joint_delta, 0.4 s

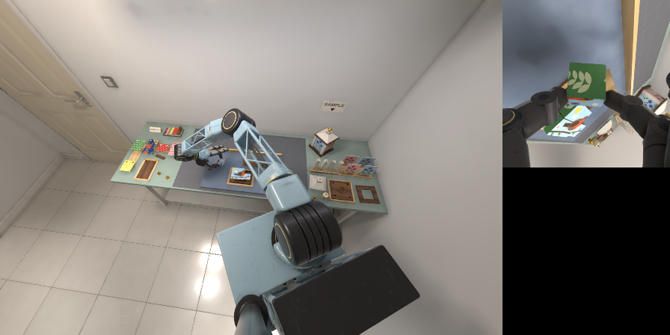R joints 2 94 49 69 84 -92 -48, 764 122 114, 2 -71 -71, 46 -62 63, 40, tips 0 -33 175, 30 100 175, 0 30 177, -30 102 174. Torso joints 836. Base. Head -22 57. Camera 5 177 1154, 50 -20 -84, -37 -93 0

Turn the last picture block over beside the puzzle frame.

R494498494513509499340485t500511498i500500500m500484495r500505497 B500500500
